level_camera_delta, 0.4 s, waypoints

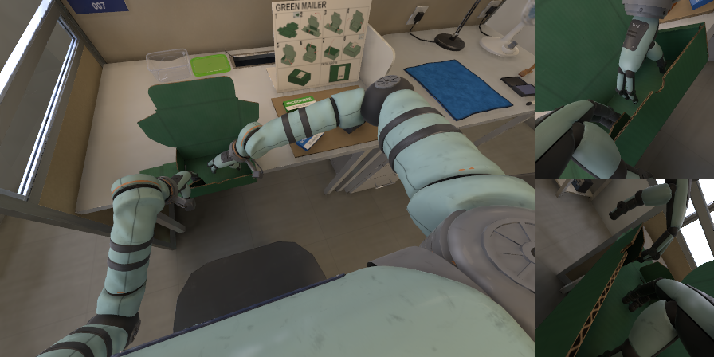R -114 537 304, -4 98 21, -99 -2 -12, 71, tips 12 -2 104, 18 82 105, 3 81 105. L -194 509 207, 14 99 -6, 3 -7 -100, 61, tips 13 -3 105, 18 -77 105, 4 -76 105. Base. Head -16 53. Camera 552, 4 89 45, 100 -5 0

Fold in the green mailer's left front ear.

R501509499500500500485t509505501i501497500m500500500 L481497499502502498499t500499500i500501500m500500500 B500500500
